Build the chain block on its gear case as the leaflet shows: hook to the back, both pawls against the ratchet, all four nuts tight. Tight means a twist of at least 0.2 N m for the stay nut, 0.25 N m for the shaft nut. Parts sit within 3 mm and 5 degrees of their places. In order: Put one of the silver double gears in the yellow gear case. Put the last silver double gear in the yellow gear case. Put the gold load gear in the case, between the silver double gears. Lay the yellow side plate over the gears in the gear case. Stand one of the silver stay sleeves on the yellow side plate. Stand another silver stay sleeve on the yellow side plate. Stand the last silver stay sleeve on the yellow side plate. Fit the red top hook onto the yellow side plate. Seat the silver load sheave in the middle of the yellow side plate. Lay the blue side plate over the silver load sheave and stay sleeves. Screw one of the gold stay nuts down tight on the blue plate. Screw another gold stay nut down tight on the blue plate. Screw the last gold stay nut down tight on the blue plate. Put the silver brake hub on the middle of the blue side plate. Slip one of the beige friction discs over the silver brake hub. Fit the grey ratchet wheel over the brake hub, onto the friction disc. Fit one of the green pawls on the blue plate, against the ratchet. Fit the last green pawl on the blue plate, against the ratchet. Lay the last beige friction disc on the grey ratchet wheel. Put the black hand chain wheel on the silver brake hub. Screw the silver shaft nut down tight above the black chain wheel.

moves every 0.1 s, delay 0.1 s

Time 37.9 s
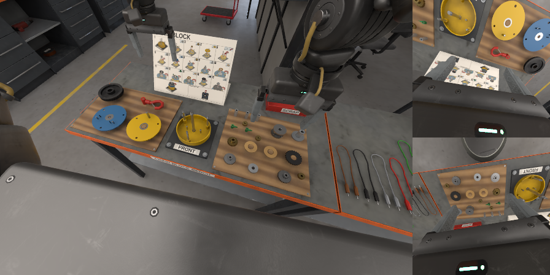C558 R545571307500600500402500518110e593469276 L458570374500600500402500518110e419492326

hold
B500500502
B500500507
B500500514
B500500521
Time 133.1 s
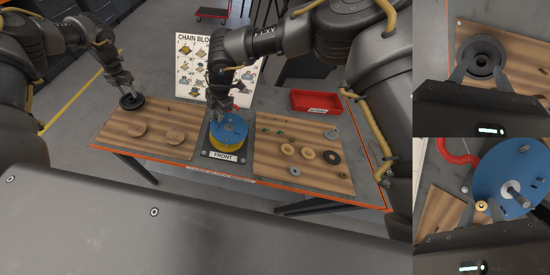C558 R512622351500600500573500432033e557522318 L402629392500600500598500479058e395538334

R500500500500442500500
R501500500500442500500e499500500
R500500499500441500500e501503501
R500500499500441500500
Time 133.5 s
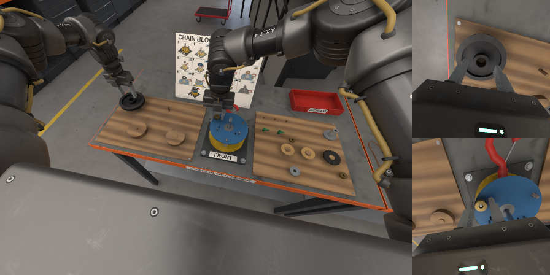C558 R512622351500600500600500495033e557522318 L402629392500600500598500479058e395538334

R501500500500441500500e499499500
R500500500500442500500e500501500
R500500500499442500500e499501500
R500499500500442500500e499500500
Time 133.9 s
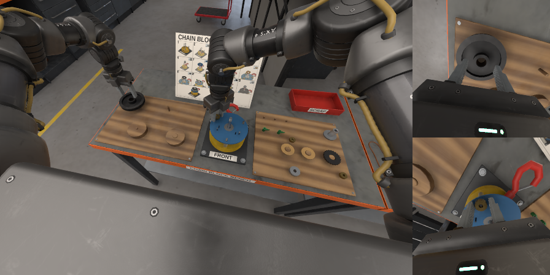C558 R512622351500600500572500569033e557522318 L402629392500600500598500479058e395538334

R500499500500441500500e500499500
R500500499500441500500e501502501
R500500499500441500500e500500500
R500500500500441500500e500501500
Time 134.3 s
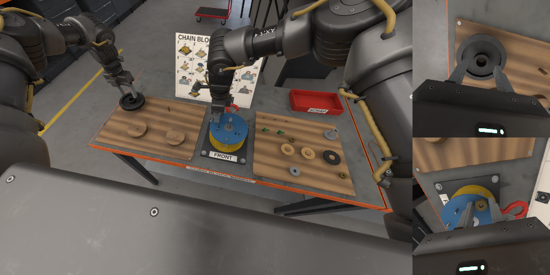C558 R512622351500600500501500600033e557522318 L402629392500600500598500479058e395538334

R500500500500441500500
R500500500499442500500
R500499500500442500500e492488496
R500499499500445500487
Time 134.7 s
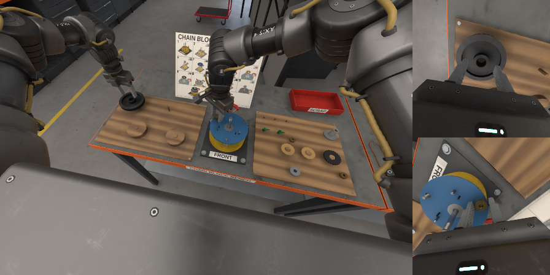C558 R512622351500600500429500570033e555520317 L402629392500600499598500479058e395538334

R501500499500462500500
R501500500500483500500
hold
hold
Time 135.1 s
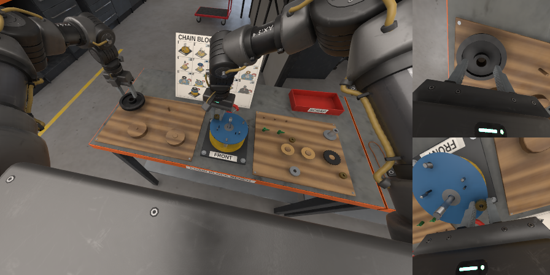C558 R512622351500600500405500532025e553517316 L402629392500600500598500479058e395538334

R500500500500500500495
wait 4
R500500500500523500500
R500500500500545500500
R501500500500558500500
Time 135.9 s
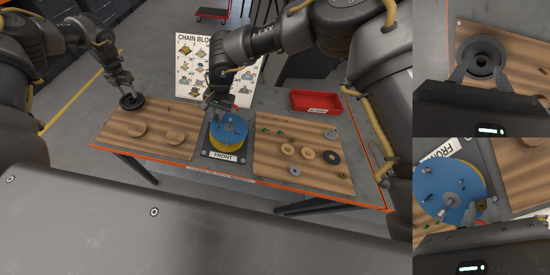C558 R512622351500600500418500558025e555519317 L402629392500600500598500479058e395538334

R501500500500559500500
R501500500500559500500
R501500500500560500500
R501500500501560500500
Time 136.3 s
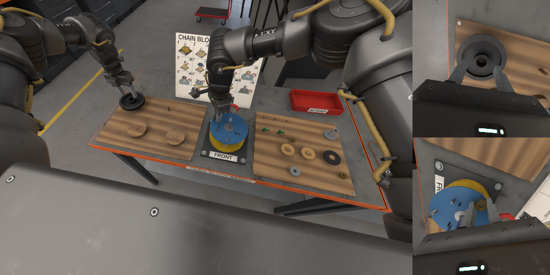C558 R512622351501600500476500597025e557523318 L402629392500600500598500479058e395538334

R501500500501560500500
R501500500500559500500
R500500500500559500500
R500500500500559500500e502506501
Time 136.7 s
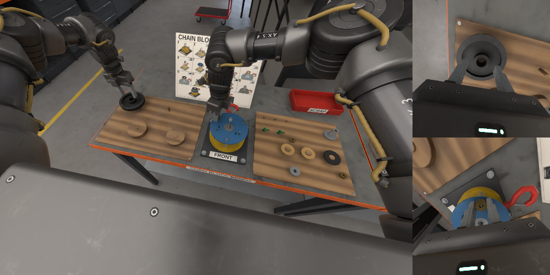C558 R512622351501600500563500578025e560531320 L402629392500600500598500479058e395538334

R500500500501559500500e501500500
R500500500501560500500e501500500
R500500500500559500500e499500500
R500500500500559500500e500500500
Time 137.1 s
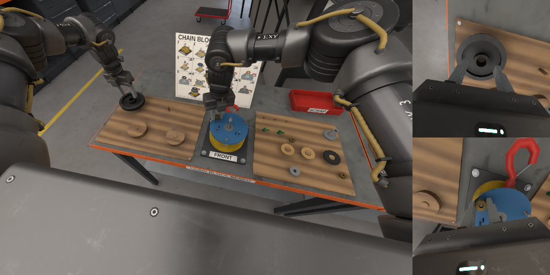C558 R512622351500600500600500508025e561531321 L402629392500600500598500479058e395538334

R500500500500560500500e500500500
R500500500500559500500e499500500
R500500500500559500500e501501500
R500500500501559500500e499499500
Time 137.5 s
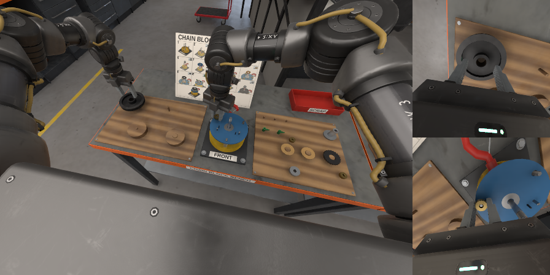C558 R512622351500600500580500440025e561531321 L402629392500600500598500479058e395538334

R500499500500560500500e500500500
R500499500500559500500e499499500
R500499500500559500500e499500500
R500499500501559500500e500500500
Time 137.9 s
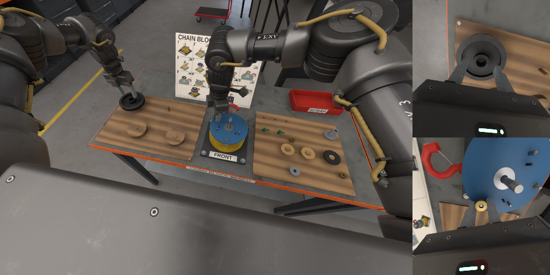C558 R512622351500600500511500401025e561532320 L402629392500600499598500479058e395538334

R500499500501560500500e499499500
R500499500500560500500e500499500
R500499500500559500500e499500500
R500499500500559500500
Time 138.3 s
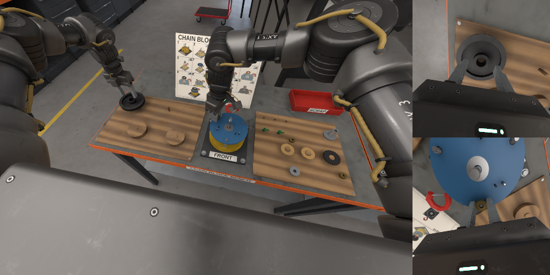C558 R512622351500600500428500431025e561532321 L402629392500600500598500479058e395538334

R500499500500556500510e501506501
R500499500501537500509
R500499500501516500500
hold
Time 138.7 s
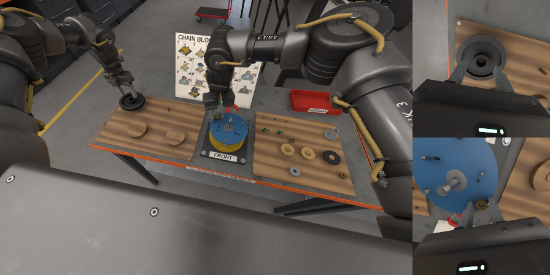C558 R512622351501600500403501477034e561533321 L402629392500600500598500479058e395538334

R500500500500499500500
R500501500500492500500
R500501500500482500500e498494499
R501501499499466500500
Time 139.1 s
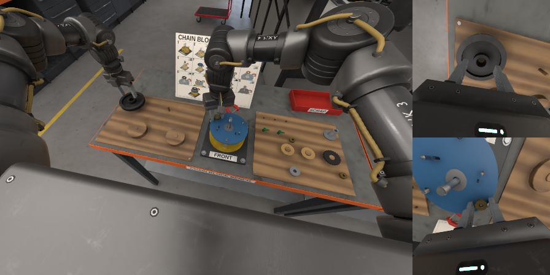C558 R512622351501600500406501467034e561533321 L402629392500600499598500479058e395538334

R500500499499452500500
R500500500500444500500e495485497
R500499500500441500500
R501499500500441500500
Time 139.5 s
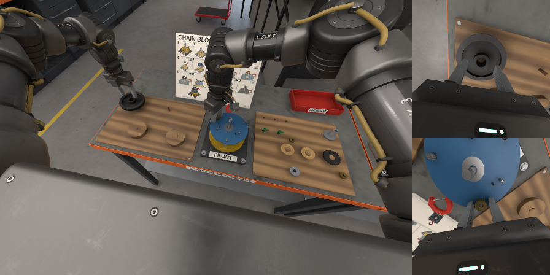C558 R512622351500600500442500418034e559529320 L402629392500600499598500479058e395538334

R500500500500441500500
R500500500500442500500
R500499500500441500500
R501500500500442500500e499497499
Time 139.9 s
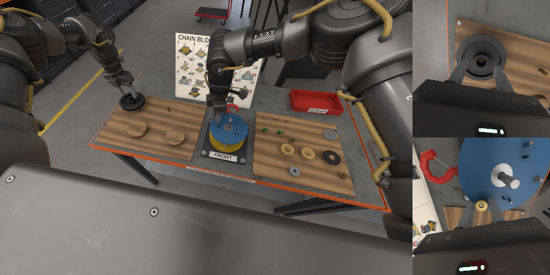C558 R512622351501600500519500402034e557524319 L402629392500600500598500479058e395538334

R501500499500442500500
R500500499499442500500e500501500
R500499500500441500500e500502501
R500500500500442500500e503503501
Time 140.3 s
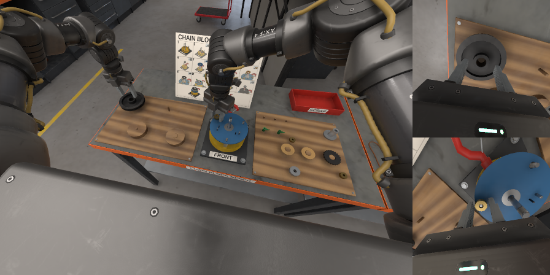C558 R512622351500600500589500454034e556522318 L402629392500600500598500479058e395538334

R500500500500442500500e500500500
R501500500500442500500e499500500
R500499500500442500500e500500500
R500500500500441500500e499499500
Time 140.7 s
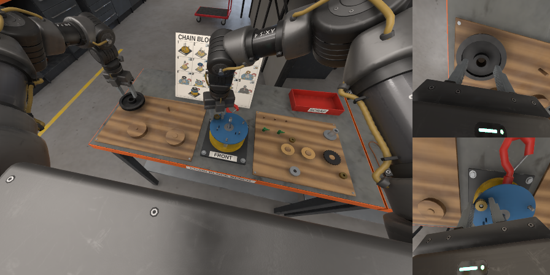C558 R512622351500600500595500532034e557522318 L402629392500600500598500479058e395538334

R500500500500441500500e499500500
R501500500500441500500e500500500
R500500499500441500500e500500500
R500500499500441500500e500500500
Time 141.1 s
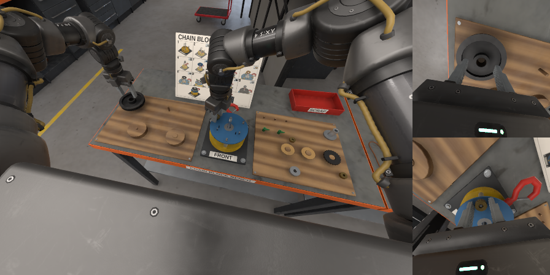C558 R512622351500600500542500591034e557522318 L402629392500600500598500479058e395538334

R500500500499442500500e500501500
R500499500499442500500e500500500
R500499500500441500500e500499500
R500500500500441500500
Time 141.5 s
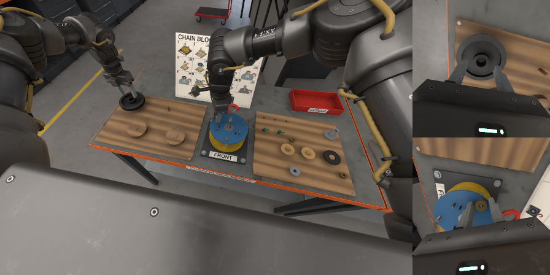C558 R512622351500600500464500593034e557522318 L402629392500600499598500479058e395538334

R500500500500442500500
R500500500500442500500
R500499499500445500487
R501500499500463500500
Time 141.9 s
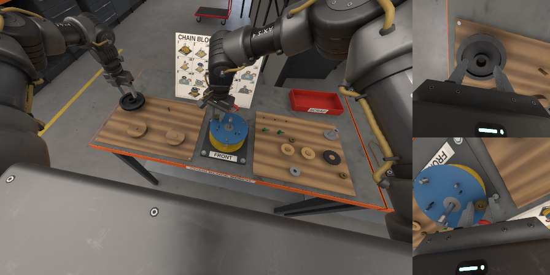C558 R512622351500600500412500548034e554519317 L402629392500600500598500479058e395538334

R501500500500483500500
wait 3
R501500501500500500495
hold
hold
R500500501500523500500
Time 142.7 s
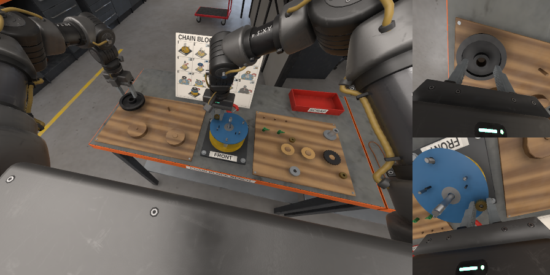C558 R512622351500600500403500525025e553517316 L402629392500600500598500479058e395538334

R500500501500546500500
R500500501500560500500
R501499501501560500500
R501499500501560500500
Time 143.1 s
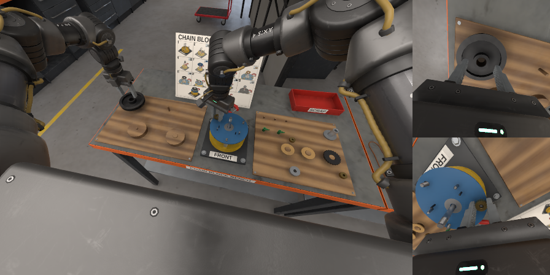C558 R512622351500600500427501568025e555520317 L402629392500600500598500479058e395538334

R501499500501561500500
R501499500500561500500
R501499500500561500500
R501499500500560500500
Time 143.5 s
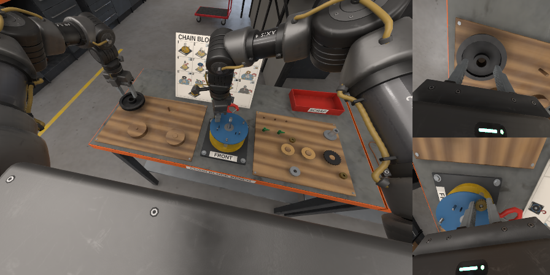C558 R512622351501600500511500599025e559528319 L402629392500600499598500479058e395538334

R501499500501560500500
R501499500501560500500e503509502
R500499500500560500500e502502500
R500499500500560500500e500500500
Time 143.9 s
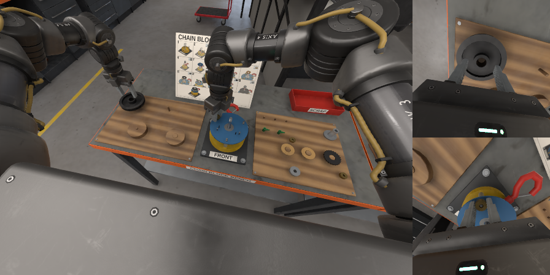C558 R512622351500600500580500559025e561532320 L402629392500600499598500479058e395538334

R500499500501560500500e500500500
R500499500501560500500e501500500
R500499500500560500500e499499500
R500499500500560500500e500500500
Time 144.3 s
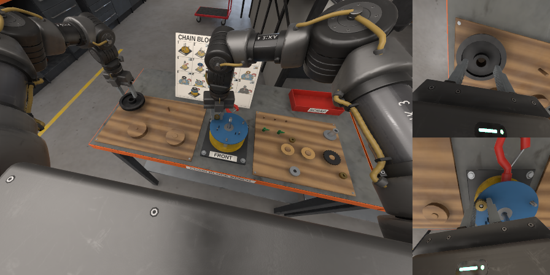C558 R512622351500600500600500491025e561532320 L402629392500600499598500479058e395538334

R500499500500559500500e499500500
R500499500501560500500e499499500
R500499500501560500500e500499500
R500499500500560500500e498499500
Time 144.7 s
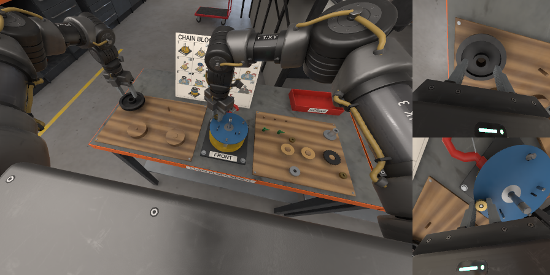C558 R512622351500600500552500415025e561532321 L402629392500600499598500479058e395538334

R500499500500560500500e499501500
R500499500500561500500e499500500
R500499500500560500500e499499500
R500499500501560500500e500500500
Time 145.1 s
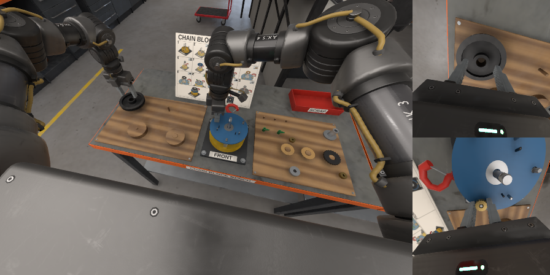C558 R512622351500600500483500402025e561532321 L402629392500600500598500479058e395538334

R500499500501561500500e499499500
R500499500500560500500
R500499500500555500510e502506501
R500499500501537500509
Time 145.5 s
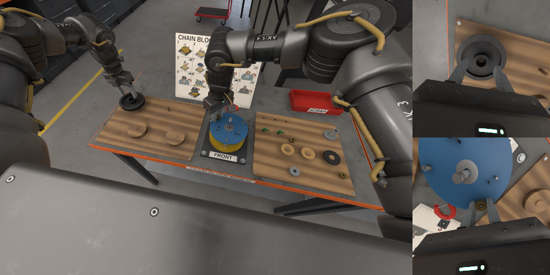C558 R512622351501600500416500446025e561533321 L402629392500600500598500479058e395538334

hold
R500499500500503500500
R500500500500499500500
R500501500500492500500
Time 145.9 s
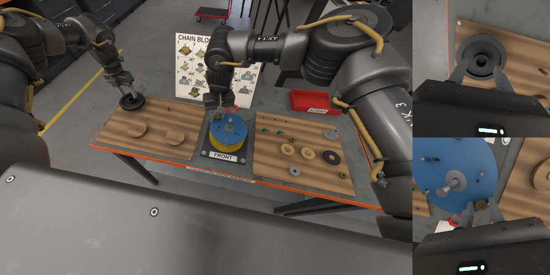C558 R512622351501600500403501476034e561534321 L402629392500600500598500479058e395538334

R500501499500482500500
R500501499499466500500
R500500499499452500500
R500499500500444500500e496484497
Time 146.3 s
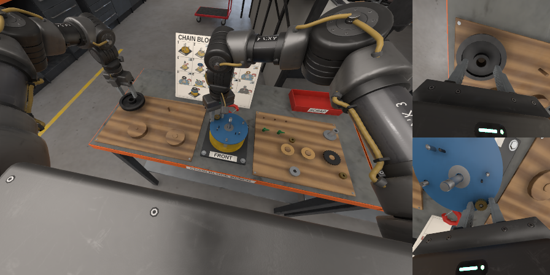C558 R512623351501600500412501453034e561533321 L402629392500600499598500479058e395538334

R501499500500442500500
R501500500500441500500
R500500499499442500500e494485496
R500500500500442500500
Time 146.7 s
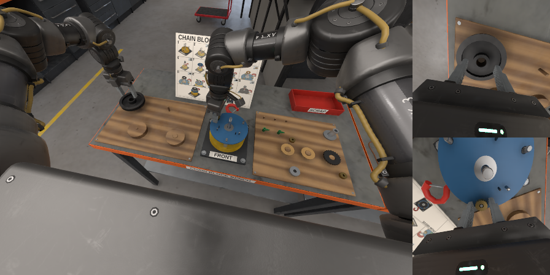C558 R512622351501600500480500402034e558526319 L402629392500600500598500479058e395538334

R500499500500442500500
R500499500500441500500e498494498
R500499500500442500500e500499500
R500500500499441500500e501501500
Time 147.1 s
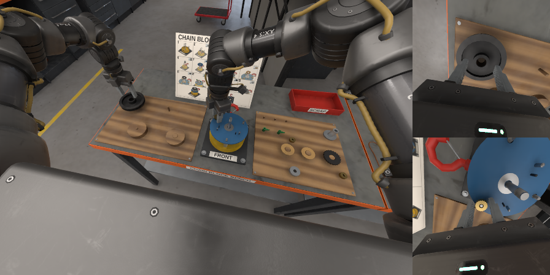C558 R512622351501600500557500418034e557523318 L402629392500600500598500479058e395538334

R501500500499442500500e500500500
R500501499500442500500e501500500
R500500500500442500500e502500500
R500500500500441500500e500500500
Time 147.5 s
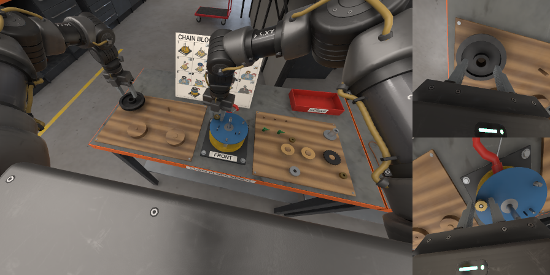C558 R512622351501600500597499474034e556523318 L402629392500600499598500479058e395538334

R500499500500441500500e500500500
R500500500500441500500e501500500
R500500500499441500500e500498499
R501500500499442500500e500500500
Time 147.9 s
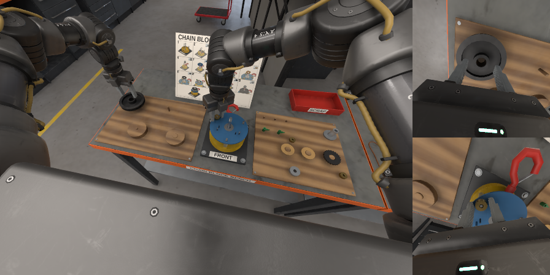C558 R512622351500600500580500560034e556522318 L402629392500600499598500479058e395538334

R500499499500442500500e501500500
R500500499500441500500e501500500
R500500500500441500500e500500500
R500500500500442500500e500502501
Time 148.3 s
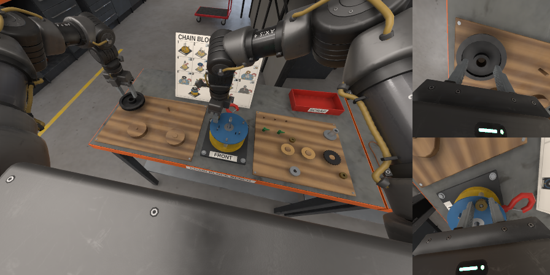C558 R512622351501600500512500599034e556522318 L402629392500600499598500479058e395538334

R500500500499441500500e501503501
R501500500499441500500
R501500500500441500500
R500499499500442500500
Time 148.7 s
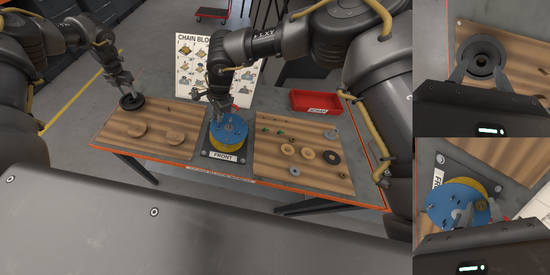C558 R512622351500600500437500577034e556521318 L402629392500600499598500479058e395538334

R499499499500445500487
R500499500500463500500
R500500500500483500500
hold
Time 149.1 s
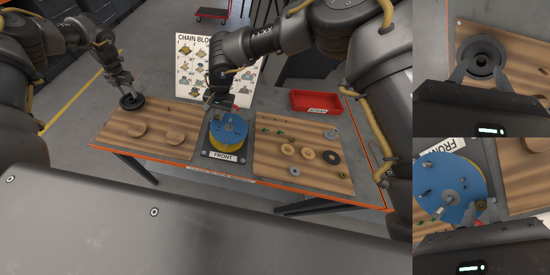C558 R512622351501600500403500526025e553517316 L402629392500600500598500479058e395538335

hold
R500500500500500500495
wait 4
R500500500500523500500
R500500500500546500500
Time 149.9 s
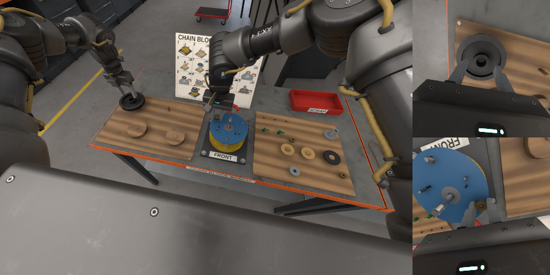C558 R512622351501600500403500526025e553518317 L402629392500600500598500479058e395538334

R500500500500560500500
R500500500500561500500
R501500500501560501500
R501500500501560500500
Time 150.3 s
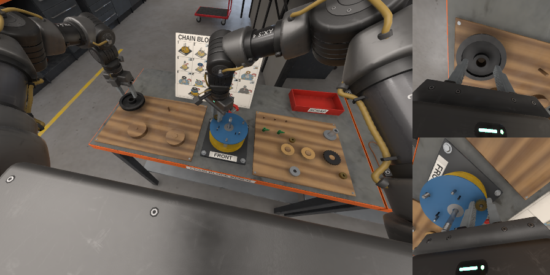C558 R512622351501600500442501582025e556522318 L402629392500600499598500479058e395538334

R501500500500561500500
R500500500500561500500
R500500500500560500500
R500500500501560500500e505511502
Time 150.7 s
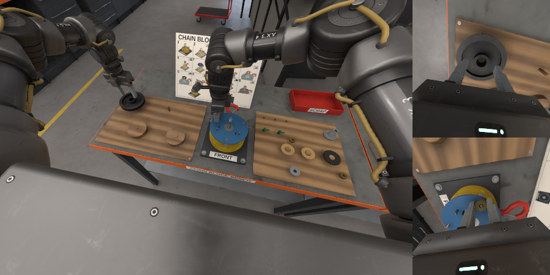C558 R512622351501600500521500598025e559529320 L402629392500600500598500479058e395538334

R500500500501560500500e504506501
R500500500501560500500e502501500
R500500500500561500500e501501500
R500500500500560500500e500500500
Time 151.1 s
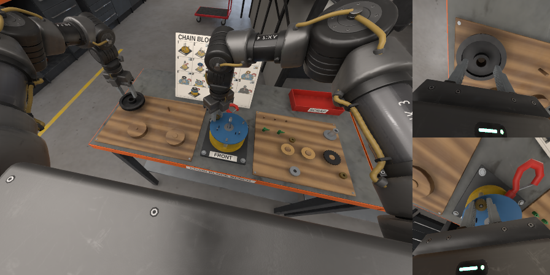C558 R512622351500600500591500542025e561532321 L402629392500600500598500479058e395538334

R500500500500560500500e500500500
R500500500500560500500e501500500
R500500500501561500500e500500500
R500500500501560500500e502500500
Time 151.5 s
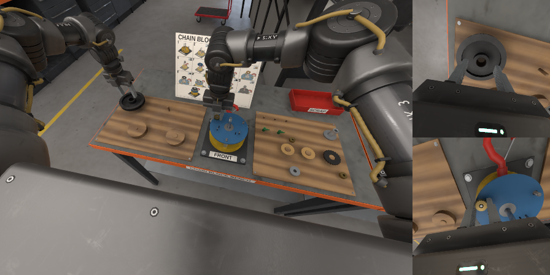C558 R512622351500600500596500471025e561532321 L402629392500600500598500479058e395538334

R500500500500561500500e500500500
R500500500500561500500e500500500
R500499500500560500500e500501500
R500499500500561500500e500500500
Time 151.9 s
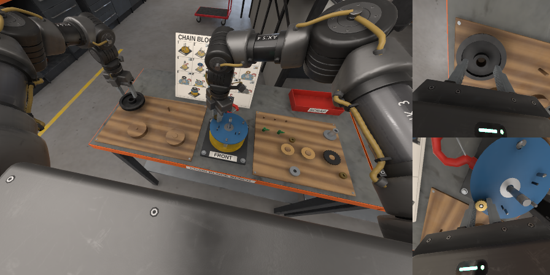C558 R512622351500600500543500410025e561532321 L402629392500600500598500479058e395538334

R500499500500560500500e500500500
R500499500500561500500e500499500
R500499500501560500500e500500500
R500499500501560500500e501500500
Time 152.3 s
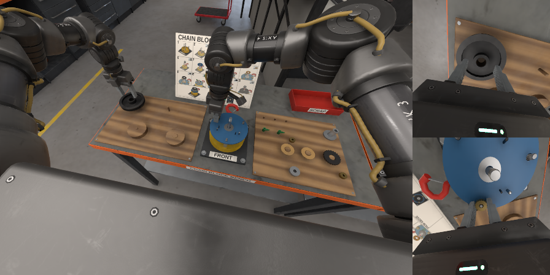C558 R512622351500600500462500407025e561532321 L402629392500600499598500479058e395538334

R500499500500560500500e499500500
R500499500500557500510e500501500
R500499500500538500508
hold
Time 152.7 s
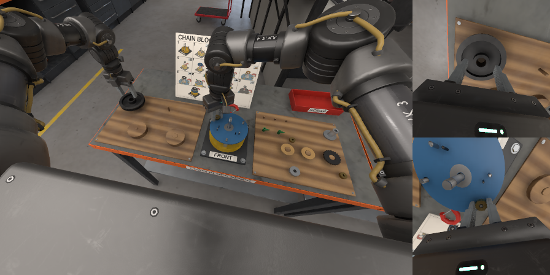C558 R512622351501600500407500464025e560532321 L402629392500600500598500479058e395538334

R500500500500503500500
R500500500500499500500
R500501500500492500500
R500501500500482500500
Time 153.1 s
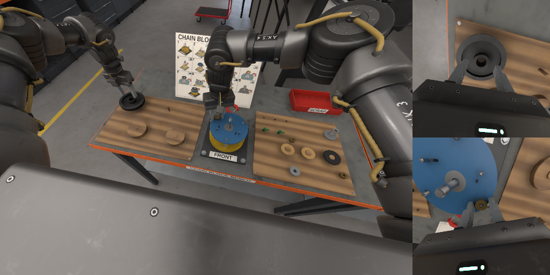C558 R512622351501600500403500477033e561533321 L402629392500600500598500479058e395538334

R500500499500466500500
R501500499500451500500e497488498
R501500499500443500500
R501500500500441500500e494482496
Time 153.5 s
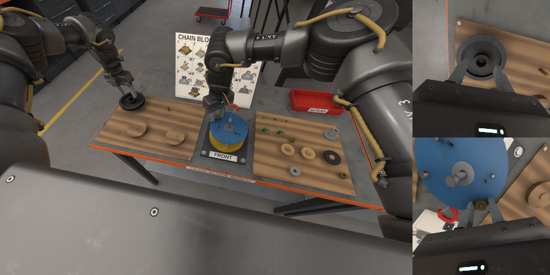C558 R512622351501600500421500439033e560530320 L402629392500600499598500479058e395538334

R500500500500441500500
R500499500500442500500
R500499500499442500500
R500500499499441500500e497494498
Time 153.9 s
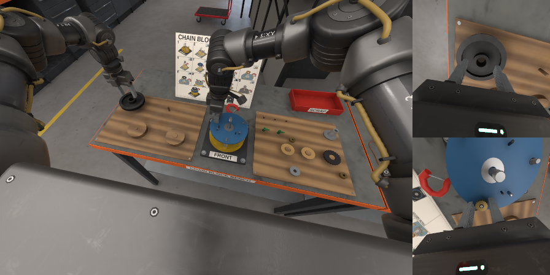C558 R512622351501600500489500401033e557524319 L402629392500600499598500479058e395538334

R500500500500441500500e501500500
R500500500500441500500e502500500
R500500500500441500500e500500500
R500500500500441500500e500500500
